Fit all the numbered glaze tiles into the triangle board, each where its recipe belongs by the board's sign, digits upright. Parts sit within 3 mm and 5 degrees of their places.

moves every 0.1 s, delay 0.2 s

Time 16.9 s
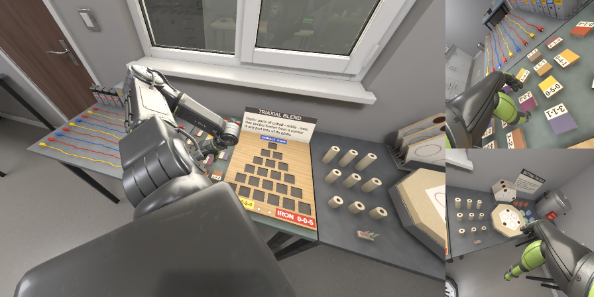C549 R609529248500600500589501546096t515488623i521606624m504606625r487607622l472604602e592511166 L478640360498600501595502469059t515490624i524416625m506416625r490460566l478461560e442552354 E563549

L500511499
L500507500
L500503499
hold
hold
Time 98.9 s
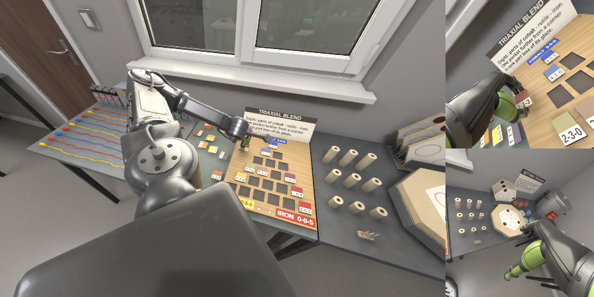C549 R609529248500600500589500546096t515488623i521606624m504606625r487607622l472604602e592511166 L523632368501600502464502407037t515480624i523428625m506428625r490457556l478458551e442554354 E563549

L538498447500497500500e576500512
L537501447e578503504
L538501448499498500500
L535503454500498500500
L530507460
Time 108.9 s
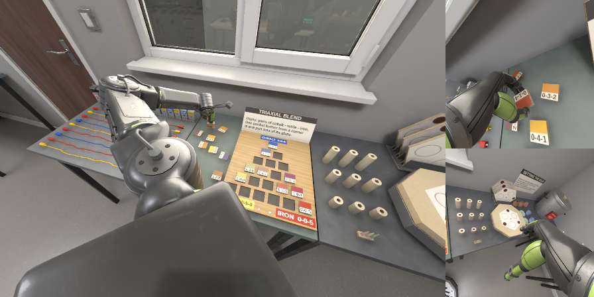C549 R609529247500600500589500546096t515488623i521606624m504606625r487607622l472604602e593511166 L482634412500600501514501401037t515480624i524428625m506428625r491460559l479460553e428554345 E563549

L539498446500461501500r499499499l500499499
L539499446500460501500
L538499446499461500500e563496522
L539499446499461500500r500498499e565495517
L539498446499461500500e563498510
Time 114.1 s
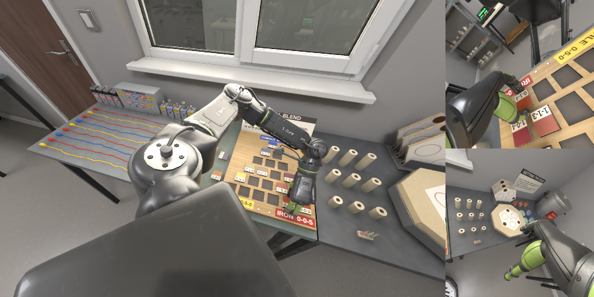C549 R609529248500600500589501546096t515488623i521606624m504606625r487607622l472604602e592511166 L558641308500600498528502596045t515484624i524424626m506423625r490457556l478458551e505565355 E563549

L499496500
L499489500
L494484502t500499500i500499500m500499500r500502502l500501501
L485482506r500501504l501503503
L472484512r500503505l500502505
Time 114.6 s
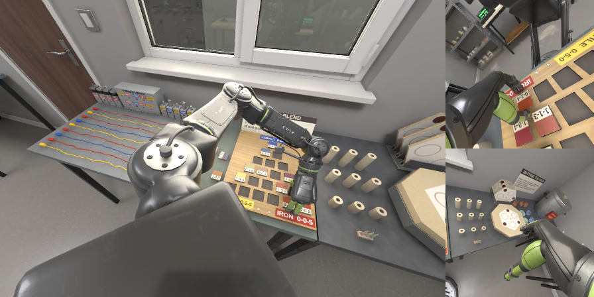C549 R609529248500600500589501546096t515488623i521606624m504606625r487607622l472604602e592511166 L558638308500600498528502596048t515486624i524423626m506423626r490457556l478458551e504564355 E563549

L459488518r500501506
L449494523l500500502
L442497527500501500500r500499503l501500502
L439499528r500500502
L439500527r500500502l500500502
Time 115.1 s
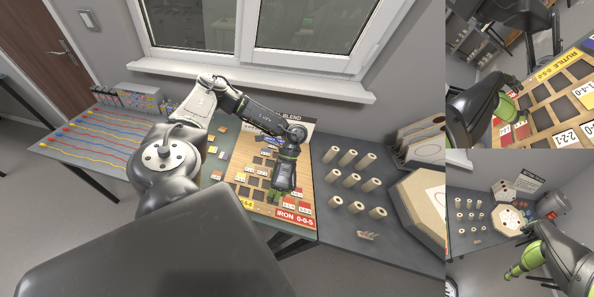C549 R609529247500600500589501546096t515488623i521606624m504606625r487607622l472604602e592511166 L538632317500600498528502596047t515485624i524423626m507422626r490460564l478461557e486559360 E563549

L438501527500501501500l500500502
L439501528
L443504526500501501500
L450509522
L460512517
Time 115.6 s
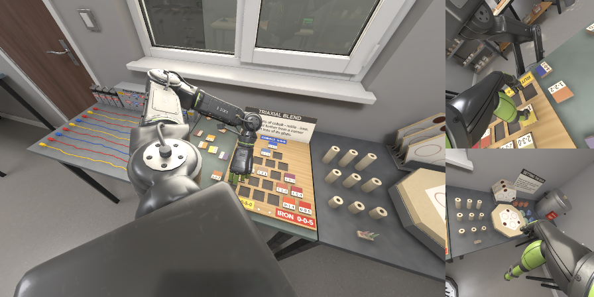C549 R609529248500600500589501546096t515488623i521606624m504606625r487607622l472604602e592511166 L506633332500600498529502596047t515485624i524422626m507422626r490459566l478461559e453555358 E563549

L473512512
L484510507
L493505503
L498501501
hold
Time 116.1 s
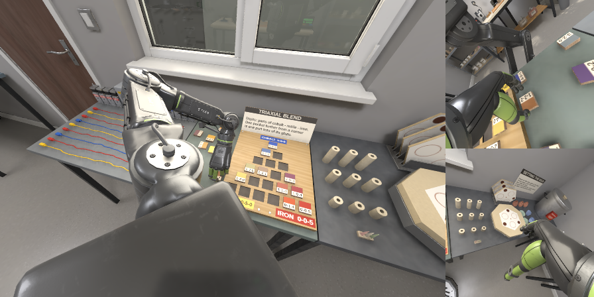C549 R609529248500600500589501546096t515488623i521606624m504606625r487607622l472604602e592511166 L490639339500600498530502595047t515485624i524422626m507422626r490459566l478461560e440553353 E563549

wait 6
L500498498
hold
hold
L500499499
hold
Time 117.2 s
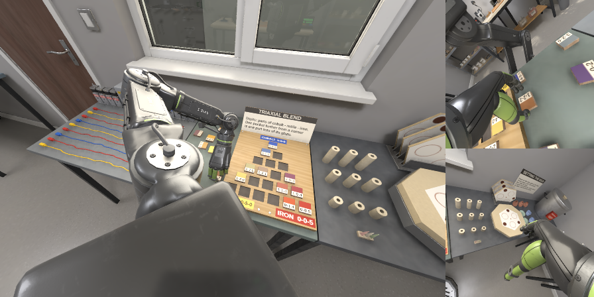C549 R609529248500600500589501546096t515488623i521606624m504606625r487607622l472604602e592511166 L490639340500600498530502595047t515485624i524422626m507422626r490459566l478461560e440553352 E563549

hold
L500503500500501500500
L501507500500502500500
L501509500
L500510499
L499508499
L499504499t500495500i500505500m500505500
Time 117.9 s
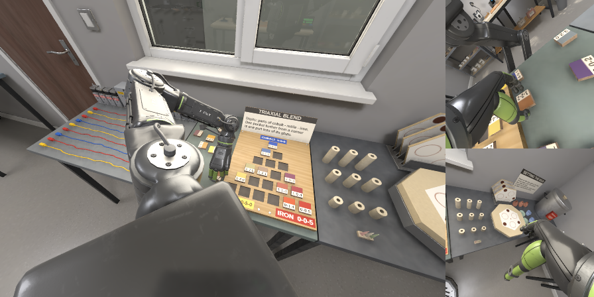C549 R609529248500600500589501546096t515488623i521606624m504606625r487607622l472604602e592511166 L490642340499600498532502595047t515485624i524422626m507422626r490459566l478461560e442554353 E563549

hold
Lt500495500i500506500m500506500
Lt500501500i500501500m500501500
Lt501494499i499503499m500503499r500500499l500500499
Lt501486498i499506499m500505498r500500497l501500497
L500498499t501482496i499508498m499507497
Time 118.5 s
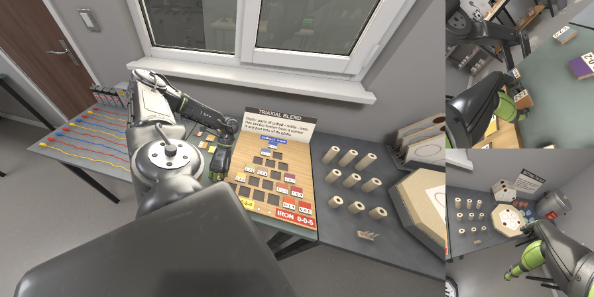C549 R609529248500600500589501546096t515488623i521606624m504606625r487607622l472604602e592511166 L490644340499600498531502595040t515482624i524427626m507427626r490459566l478461560e443554354 E563549

L500491498t501483497r500500497l501499497
L502483498t501483496i499510498m500509497r500500497
L509479497m500509498l500500498
L519478494r500500497l500500498
L532480490
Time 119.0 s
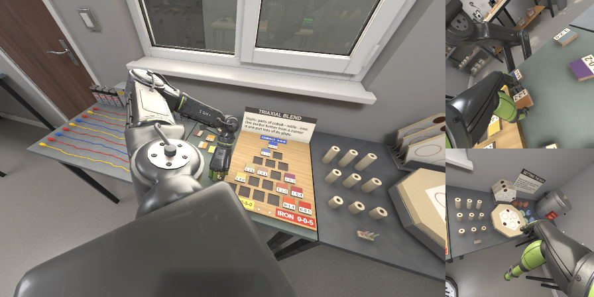C549 R609529248500600500589501546096t515488623i521606624m504606625r487607622l472604602e592511166 L490641340500600498532502595037t515480624i523428625m506428625r490459562l479460556e441554353 E563549

L543483489r500499497l500499498
L551490487501499500500e542505515
L556495485e551503514
L557498485r499499498l500499498
L556501485
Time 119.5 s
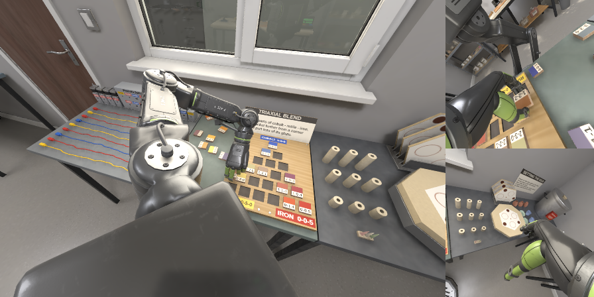C549 R609529248500600500589500546096t515488623i521606624m504606625r487607622l472604602e592511166 L509633335499600498531502595037t515480624i523428625m506428625r490459558l479459553e453555358 E563549

L550504486
L542506488500499499500
L531507491
L520506494
L510503496
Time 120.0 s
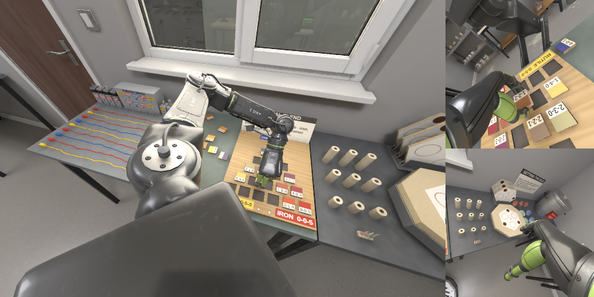C549 R609529248500600500589501546096t515488623i521606624m504606625r487607622l472604602e592511166 L536635328499600499530502595037t515480624i523428625m506428625r490458556l478458551e480559361 E563549

L504501498
hold
hold
hold
hold
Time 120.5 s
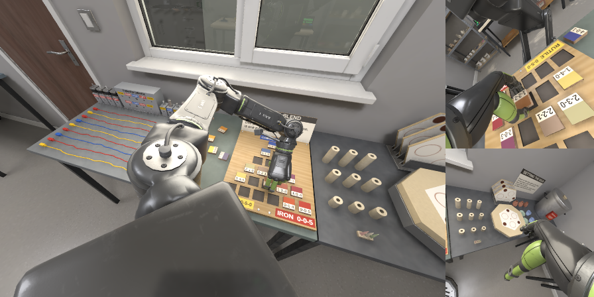C549 R609529248500600500589500546096t515488623i521606624m504606625r487607622l472604602e592511166 L542637327500600498530502595037t515480624i523428625m506428625r490458556l478458551e487560360 E563549

hold
hold
L498499499
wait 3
L500498500
hold
hold
